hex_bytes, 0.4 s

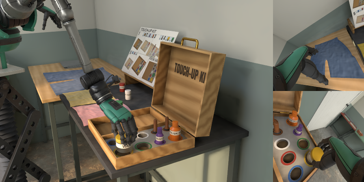R -58 429 808, 1 100 1, 82 0 -57, 49, tips 16 16 125, 21 80 126, 4 80 125, -12 74 122, -28 76 109. L -537 126 1724, 0 100 0, -67 0 -74, 96, tips 15 12 123, 21 -106 124, 4 -106 125, -13 -107 122, -28 -104 102. Base. Camera 509, -1 31 95, 100 3 0

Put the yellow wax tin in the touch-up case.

7FE7FD833800800800A55800800800800800800800800800800800800800800800800800800800800800000800800800800800800800800800800800800800800800800800800
